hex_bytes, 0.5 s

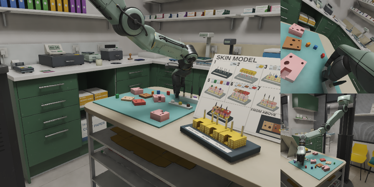R 201 311 1131, 0 100 5, -3 -5 100, 5, tips 19 38 149, 21 72 151, 8 52 90, -13 49 80. Base. Camera 347, 0 27 96, 100 -1 0

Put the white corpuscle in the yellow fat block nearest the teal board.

8007AF69F8008007F1FFF8048787DC8127907DC8027FD7A08008017B8800800800
